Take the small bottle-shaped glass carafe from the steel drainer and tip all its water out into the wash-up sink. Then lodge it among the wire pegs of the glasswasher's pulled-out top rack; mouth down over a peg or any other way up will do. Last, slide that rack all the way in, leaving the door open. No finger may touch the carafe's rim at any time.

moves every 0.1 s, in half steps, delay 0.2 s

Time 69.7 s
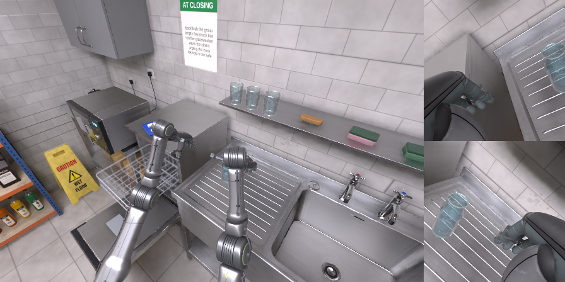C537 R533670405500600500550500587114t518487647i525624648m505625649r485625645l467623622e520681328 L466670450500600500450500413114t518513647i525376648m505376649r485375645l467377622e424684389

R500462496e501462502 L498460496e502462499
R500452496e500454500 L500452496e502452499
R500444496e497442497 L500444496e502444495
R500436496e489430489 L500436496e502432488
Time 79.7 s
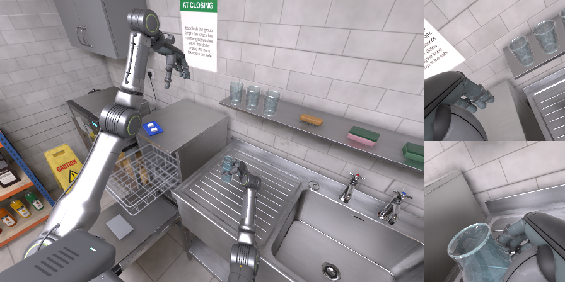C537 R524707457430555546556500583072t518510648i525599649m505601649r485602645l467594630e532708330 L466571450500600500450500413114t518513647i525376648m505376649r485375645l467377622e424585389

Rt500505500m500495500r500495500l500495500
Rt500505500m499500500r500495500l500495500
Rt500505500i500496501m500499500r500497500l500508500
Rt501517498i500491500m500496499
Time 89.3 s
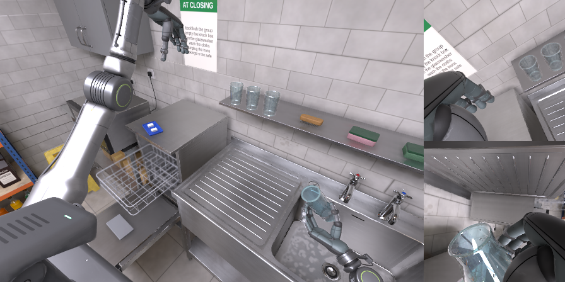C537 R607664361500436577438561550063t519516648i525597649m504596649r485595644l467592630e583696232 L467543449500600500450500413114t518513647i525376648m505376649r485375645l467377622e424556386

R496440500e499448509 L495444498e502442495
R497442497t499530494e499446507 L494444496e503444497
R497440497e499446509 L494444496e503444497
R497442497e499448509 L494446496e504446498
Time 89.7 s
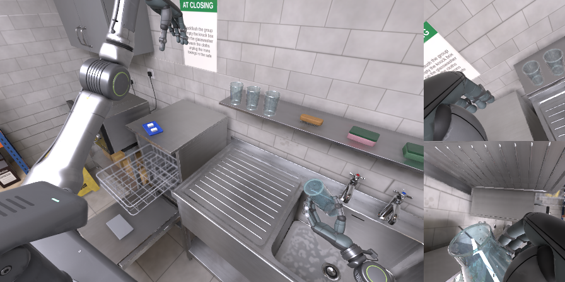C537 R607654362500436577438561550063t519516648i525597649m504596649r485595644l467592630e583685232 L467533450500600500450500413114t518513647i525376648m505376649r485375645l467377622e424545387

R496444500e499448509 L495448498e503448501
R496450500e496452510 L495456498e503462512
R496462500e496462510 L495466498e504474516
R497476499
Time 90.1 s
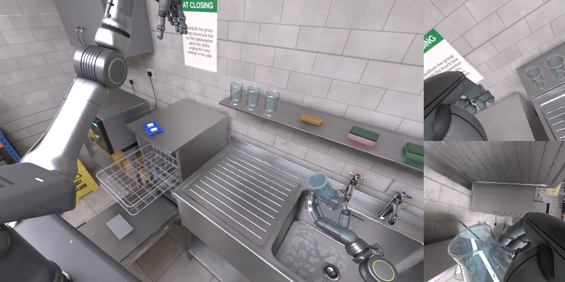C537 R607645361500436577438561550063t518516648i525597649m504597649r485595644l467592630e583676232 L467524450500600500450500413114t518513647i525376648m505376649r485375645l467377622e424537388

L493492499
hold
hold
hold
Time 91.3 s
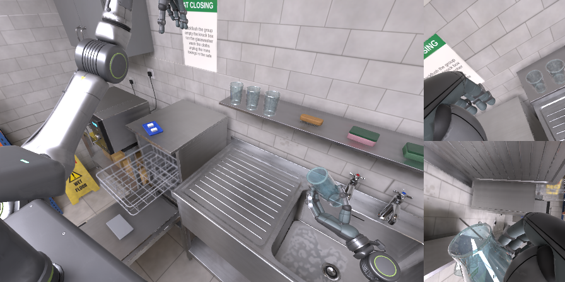C537 R605642363500436577438560550063t518516648i525597649m504596649r485595644l467592630e581675235 L470523450502600501448502415109t518508648i525382650m505380649r485380645l467381624e425542393

R401520585499492509500 L576608500506522478500t500499500m500501500r500501500
R397520589499492509500 L574612495506522478500t500501500i500500499
R395520590499492509500 L570614490506520478500t500501500i500501500m500502500
R394520588499492509500 L563616484505520481500i500501500
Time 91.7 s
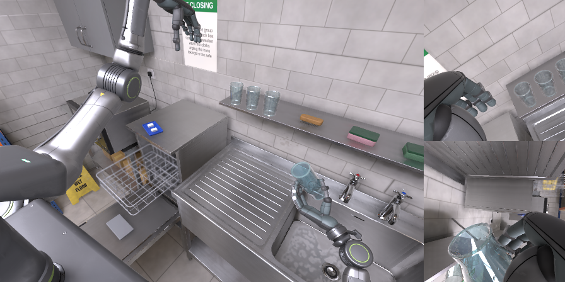C537 R592645376500436576434557548063t518516648i525597649m504597649r485595644l467592630e571685249 L483539452513599505440512421102t518503648i525384650m505383649r485384645l467383626e427565404

R395520590499492509500 L557620480504518483500m500501500
R395522590499490509500 L549624477504518483500
R396522592499490509500 L546628474502516484500
R395522590499490509500 L537632469503514486500
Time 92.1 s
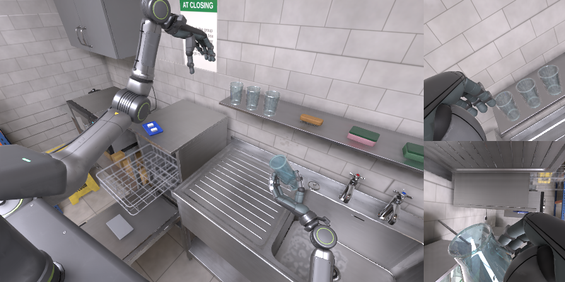C537 R575650391500435576429553545063t518516648i525597649m504597649r485595644l467592630e557693265 L495559450524597506433521429101t518504648i525385649m505385649r485384645l467383626e428589409

R393522591499492509500 L531634465503514486500
R395522590499492509500 L527634460503512488500
R395522590499492509500 L524634459502512488500
R397522589498490510500 L526634459502512488500
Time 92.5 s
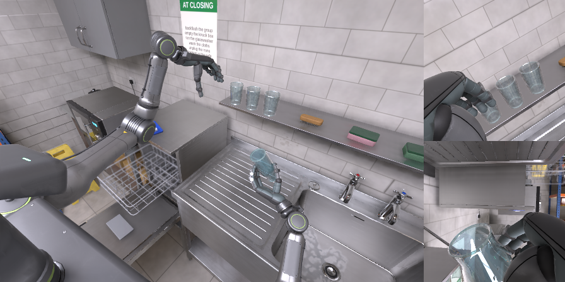C537 R559654405499435576424550542063t518516648i525597649m504597649r485595644l467592630e546695277 L502579446532595506430528434101t518504648i525385649m505385649r485384645l467383626e427608409

R397522589497490508500 L526636459502512490500
R400522588499492507500 L527636460504512490500
R408518580499492507500 L527636460504512490500
R428514561499494507500 L527632460502512488500
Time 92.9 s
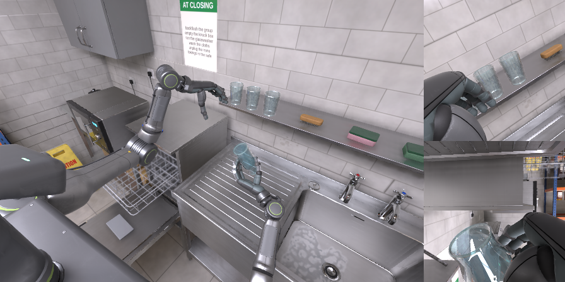C537 R540659423499435576419545538063t518516648i525597649m504596649r485595644l467592630e529694294 L507605439539592506428535440101t518504648i525385649m505385649r485384645l467383626e427639402

R450508541 L523620462502512490500
L517594469501508493500
R489500505 L512562477502506495500
L507532486
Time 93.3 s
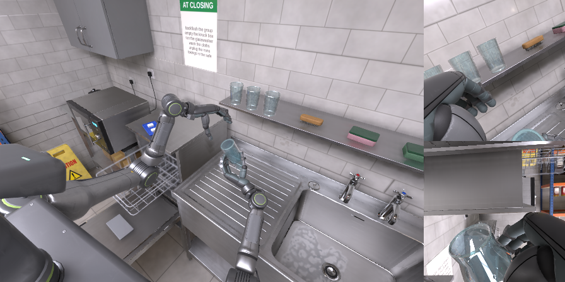C537 R528661433499435576417542535063t518516648i525597649m504596649r485595644l467592630e522691301 L512626433545589505426540446101t518504648i525385649m505385649r485384645l467383626e426660391

hold
hold
hold
hold
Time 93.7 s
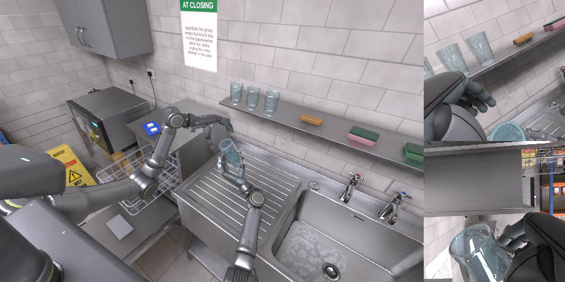C537 R528662434499435576417543535063t518516648i525597649m504596649r485595644l467592630e522691302 L513632431547588504426542448101t518504648i525385649m505385649r485384645l467383626e426664389

hold
R501494497
R502494495 L500494494
hold
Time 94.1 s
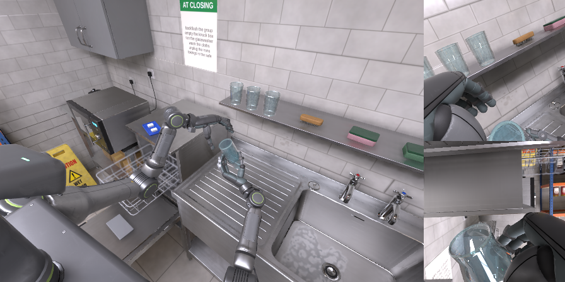C537 R528662434499436576417543535063t518516648i525597649m504596649r485595644l467592630e522691302 L513633431547588504426542447101t518504648i525385649m505385649r485384645l467383626e426664389

hold
R500496496
hold
hold
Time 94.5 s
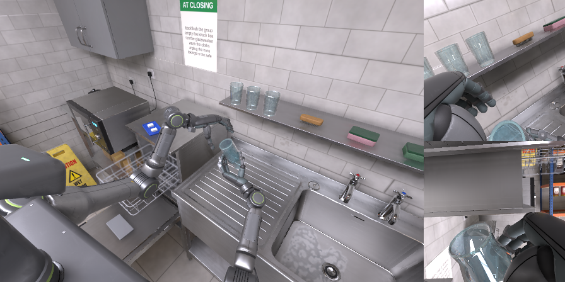C537 R528662433499436576417543535063t518516648i525597649m504596649r485595644l467592630e523691301 L513632431547588504426542447101t518504648i525385649m505385649r485384645l467383626e426663389

hold
L507512497t500498500i500503500m500504500r500504500
L517530499t500497500i500504500m500505500r500505500l500501501
L530554500i500504500m500505500r500505500
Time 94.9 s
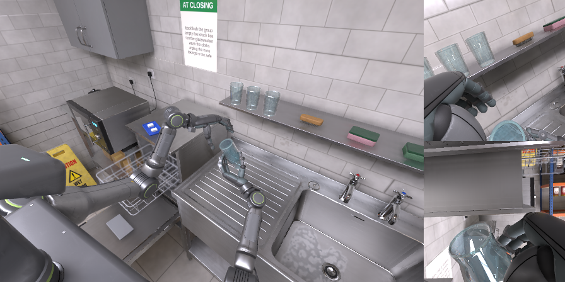C537 R528662433499436576417543535063t518516648i525597649m504596649r485595644l467592630e523691301 L513632431547588504426542447101t518504648i525385649m505385649r485384645l467383626e426663389

L538566502t500497500i500504500m500505500r500505500l500503501
L535562500i500504500m500505500r500505500l500504502
L526546500499500498500t500497500i500504500m500505500r500505500l500505502
L514524498i500504500m500505500r500505500l500505502
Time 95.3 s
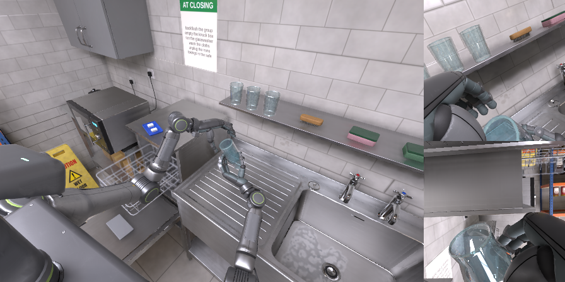C537 R528662433499436576417543535063t518516648i525597649m504596649r485595644l467592630e523691301 L518641431546588504426541447090t518500649i525391649m505392649r485391645l468388628e429669383

L506510498t499498500i500504500m500505500r500505500l500504501
Lt499498499i500504500m500505500r500505500l500504501
Li500504500m500505500r500505500l500503500
Lt500497500i500504500m500505500r500505500l499500499
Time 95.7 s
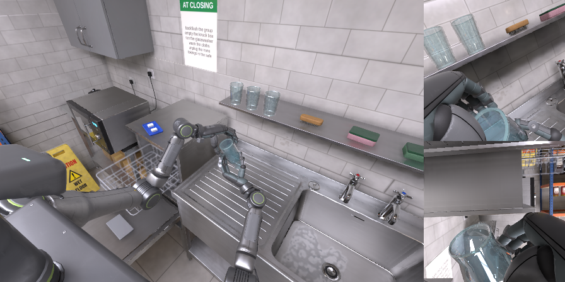C537 R528662433499436576417543535063t518516648i525597649m504596649r485595644l467592630e523691301 L521646432547588503426542447081t518497649i525396649m505399649r485398645l468396630e430670381

Lt500494500i500504500m499500500r500505500l499498498
Li500504500m500499500r500505500
Lt500495500i500505500m500499500r500505500
Rt501530494 Lt500495500i500505500r500505500l499502500
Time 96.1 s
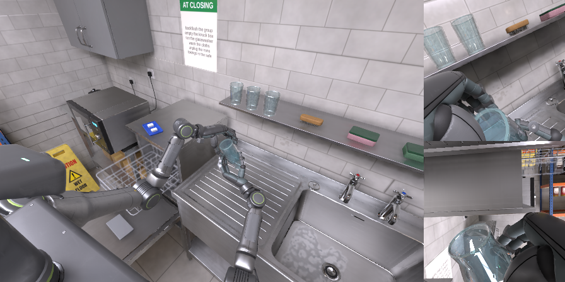C537 R528662433499435576417543535063t518516648i525597649m504597649r485595644l467592630e523691301 L521646432547588504426542447074t518493648i525401649m505401649r485403645l468400632e430670381

Lt500495500i500505500r500505500l499506500
Lt500499500i500501500r500501500
Lt501490499i500505499m500503499r500498500l500504500
Lt501479498i500511499m500506499
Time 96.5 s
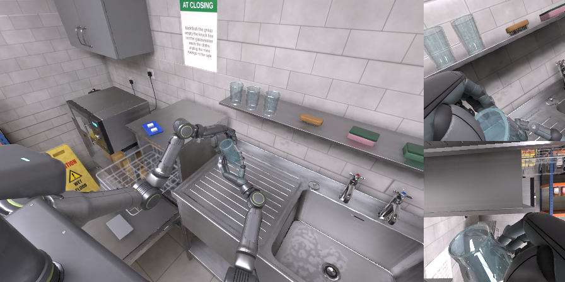C537 R528662433499435576417543535063t518516648i525597649m504597649r485595644l467592630e523691301 L521646432547588504426542447067t518488648i525405650m505400649r485410645l467403630e430670381

Lt502471496i500516498m500508499
hold
Lt501472495i499519497m500511498r500502500l500503500
Rt500515498i500492499m500494499r500498500
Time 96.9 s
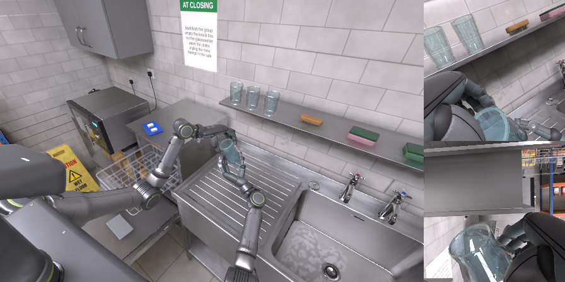C537 R528662433499435576417543535063t518516648i525597649m504596649r485595644l467592630e523691301 L521646432547588504426542447064t518485648i525405649m505401649r485408645l467405630e430670380

Rt501500500i500499500m500499500r500499500 Lr500502500
Rt500499500i500501500m500501500r500501500l500501500 Lt501472495m501510499r500504499
hold
Ri500501500m500501500r500502500l500502500
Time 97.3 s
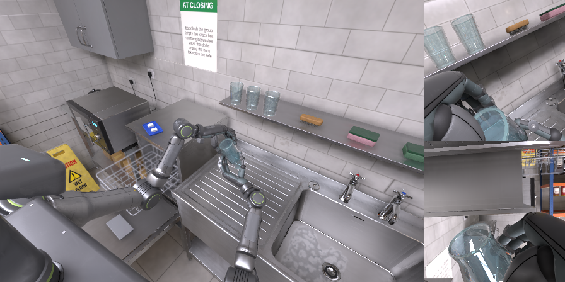C537 R528662433499435576417543535065t519514648i525598649m504597649r485595644l467592630e523691301 L521646432547588504426542447063t518484648i525405649m504402649r485409645l467408630e430670380

Rt500499500i500501500m500501500l500502500
Rt500495500i500505500m500505500r500505500l500506500
Rt499491500i500509500m500509500r500508500l500511500
Rt499490500i500510500m500511500r500510500l501511500
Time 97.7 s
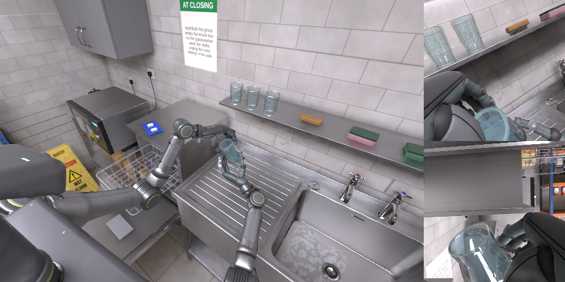C537 R528662433499435576417543535068t519514648i525600649m504599649r485597644l467594630e523691301 L521646432547588504426542447063t518485648i525405649m505402649r485410644l467408630e430670380

Ri500505500m500506500r500508500l501507499
Ri500501500m500501500l501504499
Ri500499500l500505499
R497500488 L499494503
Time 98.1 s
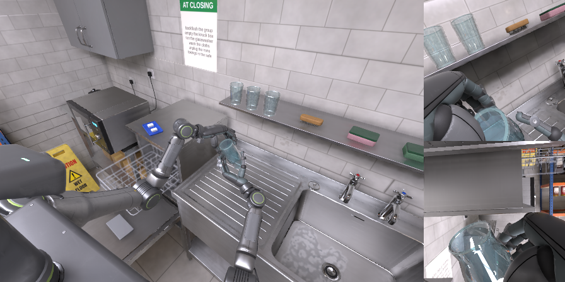C537 R528661433499435576417543535089t518504648i525610649m504610649r485608644l468606630e523691301 L521646432547588504426541447063t518485648i525406649m505402649r485410644l467408630e430670380

R492504471i500499500 L498492512
R489508444 L491492525501498502500
R487512419 L481492538499498503500
R490514404 L461496541500496504500
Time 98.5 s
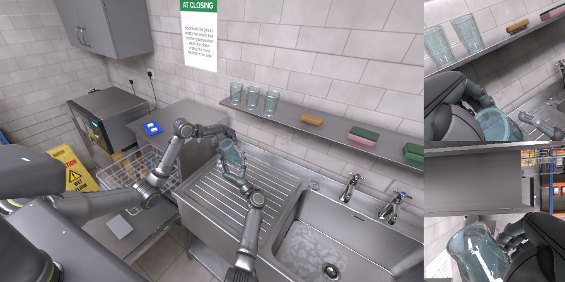C537 R528662431499436577417543535089t518502648i525609649m504609649r485609644l468610629e521693298 L521646433547588504426541447063t518485648i525406649m505402649r485410644l467408630e429669382

R496514404 L437500531498494505500
R503510419 L410508514499492507500
R505506439 L389516495498492510500
R504502464 L376520485498492510500
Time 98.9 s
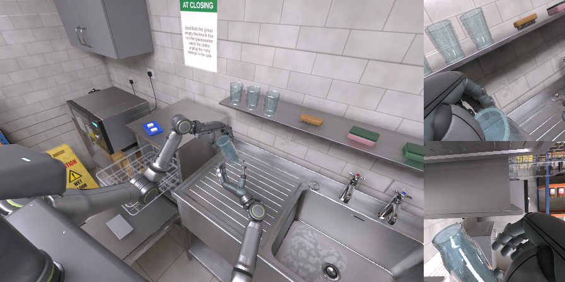C537 R527665416499436577417543535089t518502648i525609649m504609649r485609644l468610629e517701285 L514646439544590504426539445063t518485648i525406649m505402649r485410644l467408630e422668387

R500500480 L370522479497492512500
L367522478497492512500
L367522478497492512500
L368522475497492512500
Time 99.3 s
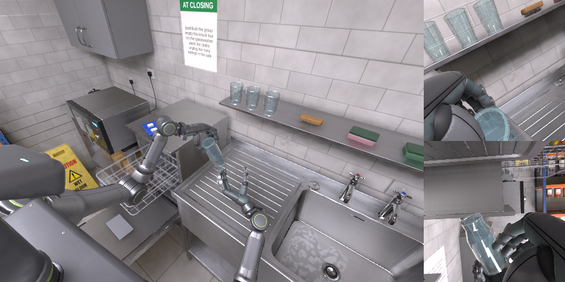C537 R527666410499436577417543535089t518502648i525609649m504609649r485609644l468610629e517702282 L493650438539592505427534441063t518485648i525406649m505402649r485410644l467408630e405673388

R501498497 L368522475497490512500
L368522475497490512500
L369524477496490510500
L368524480494492511500
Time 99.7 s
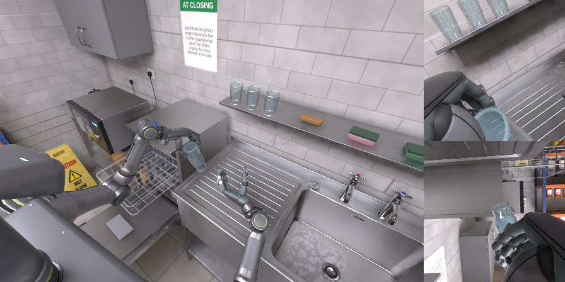C537 R527666410499436576417543535089t518502648i525609649m504609649r485609644l468610629e517702282 L474654435533594505428529437063t518485648i525406649m505402649r485410644l467408630e389675389

L369526484495492513500
L369528488495490513500
L372532495497490512500
L374536501497490512500
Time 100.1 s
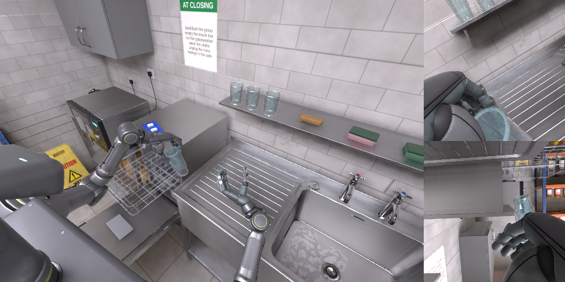C537 R527666410499436576417543535089t518502648i525609649m504609649r485609644l468610629e517702282 L451658432527596505430523433063t518485648i525406649m505402649r485410644l467408630e363673387

L376540509495490515500
L376542515495488515500
L377542517495488515500
L377542517495488515500
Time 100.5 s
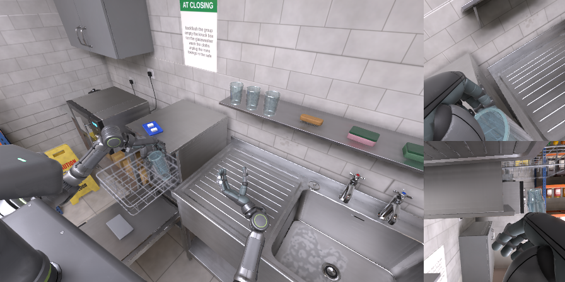C537 R527666410499436576417543535089t518502648i525609649m504609649r485609644l468610629e517702282 L430665432520598504433517428063t518485648i525406649m505402649r485410644l467408630e337665382

L377542517497488514500
L378542519497488514500
L376544520497488514500t500471495r500502500
L381540518497490514500
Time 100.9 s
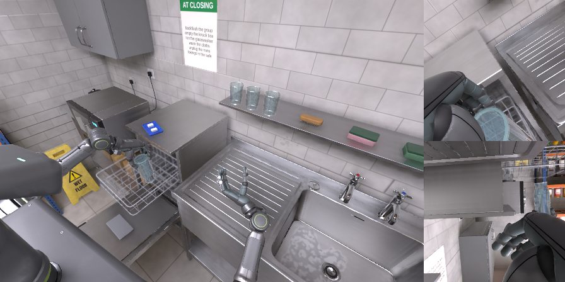C537 R527666410499436576417543535089t518502648i525609649m504609649r485609644l468610629e517702282 L406674436510599502437508423063t518485648i525406649m505402649r485410644l467408630e313650372

L391536515497490512500
L411528511498492510500
L436520508499494507500
L460512504500496506500
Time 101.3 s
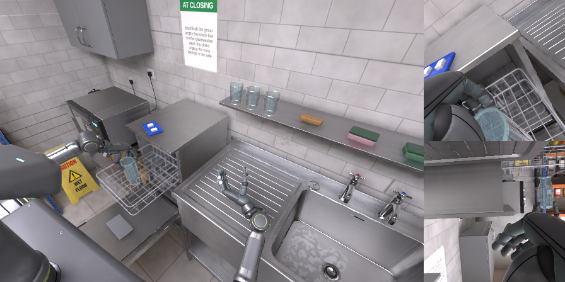C537 R527666410499436576417543535089t518502648i525609649m504609649r485609644l468610629e517702282 L386682440503600500442502419063t516485648i525406649m505402649r485409645l467408630e302639365

hold
hold
hold
L501494497500500500500t503471495
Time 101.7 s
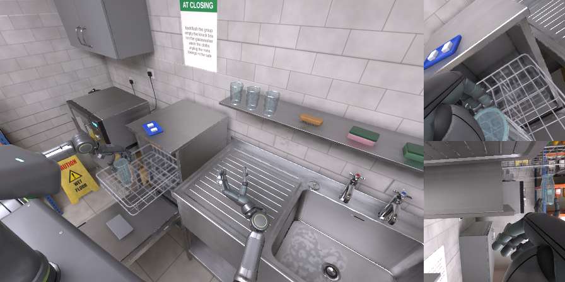C537 R527666410499436576417543535089t518502648i525609649m504609649r485609644l468610629e517702282 L379684441500600500443500418063t516485648i525406649m505402649r485409645l467408630e299637363

hold
hold
hold
hold
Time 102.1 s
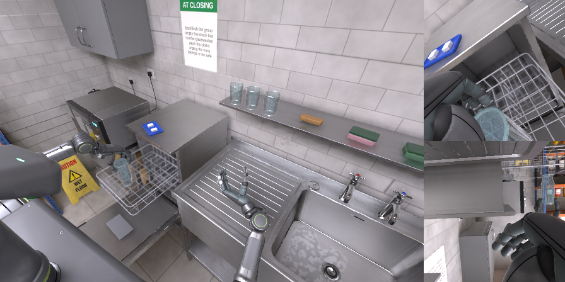C537 R527666410499436576417543535089t518502648i525609649m504609649r485609644l468610629e517702282 L379684441500600500444500417063t517485648i525406649m505402649r485410645l467408630e299637363

L502494495
hold
R503500497
L503494497
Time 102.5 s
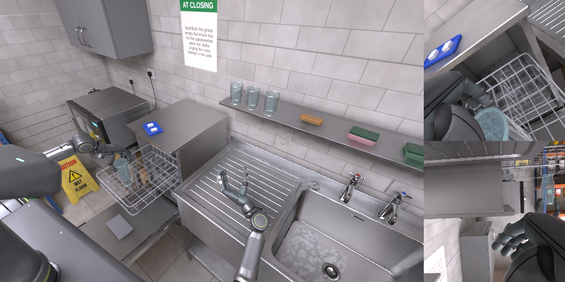C537 R527666410499436576417543535089t518502648i525609649m504609649r485609644l468610629e517702282 L379684441500600500443500418063t517485648i525406649m505402649r485410645l467408630e299636363

hold
hold
hold
L501508497
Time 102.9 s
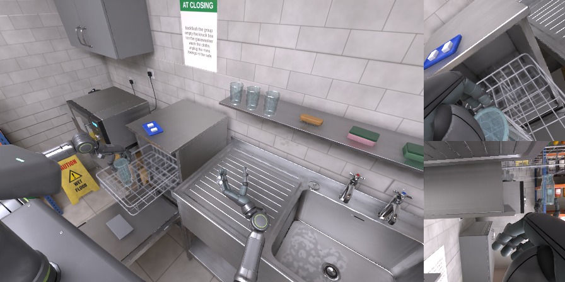C537 R527666410499436576417543535089t518502648i525609649m504609649r485609644l468610629e518702282 L379684441500600500443500418063t517485648i525406649m505402649r485410645l467408630e300637364

L504520498
L504540498
L504554500
L502564499
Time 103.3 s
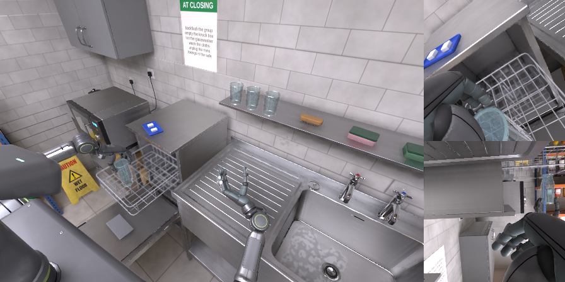C537 R528666410499436576417543535089t518502648i525609649m504609649r485609644l468610629e518702282 L380686441500600500444500417063t517485648i525406649m505402649r485410645l467408630e300639363

L501568497
R500496496 L500566496
L501564497
L501554497
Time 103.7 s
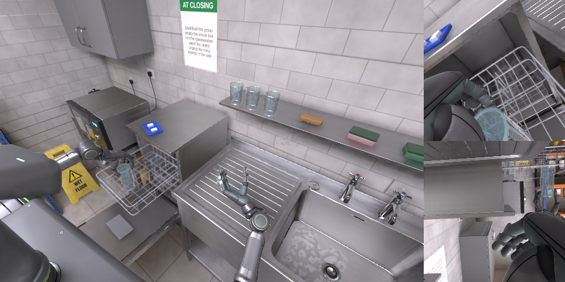C537 R528666410499436577417543535089t518502648i525609649m504609649r485609644l468610629e518702282 L380698442500600500443500418063t517485648i525406649m505402649r485410645l467408630e305653360

L501544497
L500528496501500502500
L500514496
L500504496
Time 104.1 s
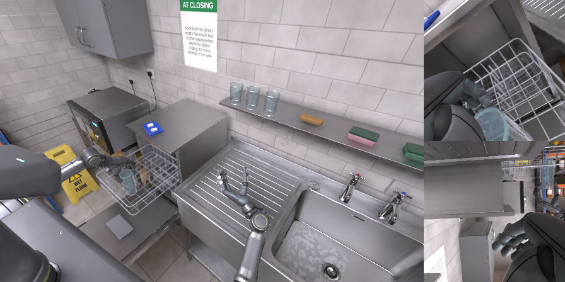C537 R527666410499436576417543535089t518502648i525609649m504609649r485609644l468610629e517702282 L380707442500600500443500418063t517485648i525406649m505402649r485410645l467408630e308660357

hold
hold
hold
hold
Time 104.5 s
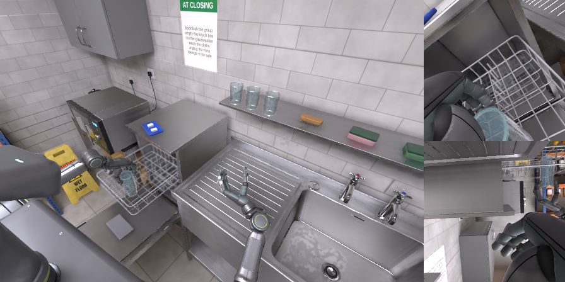C537 R528666410499435576417543535089t518502648i525609649m504609649r485609644l468610629e517702282 L380708441500600500443500418063t517485648i525406649m505402649r485410645l467408630e308661357

hold
hold
hold
L501498497500500500500
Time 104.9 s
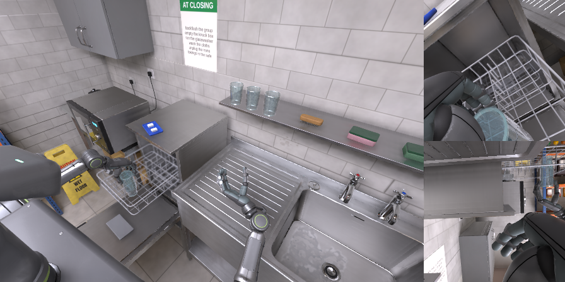C537 R528666410499436576417543535089t518502648i525609649m504609649r485609644l468610629e517702282 L380708441500600501443500418063t517485648i525406649m505402649r485410645l467408630e308661357

hold
hold
hold
hold
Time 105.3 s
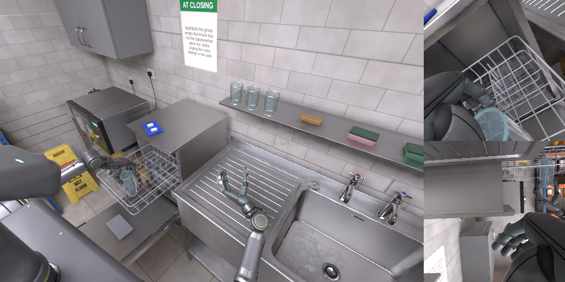C537 R527666410499436576417543535089t518502648i525609649m504609649r485609644l468610629e517702282 L380708442500600501443501418063t517485648i525406649m505402649r485410645l467408630e308661357

L501496497
hold
hold
hold
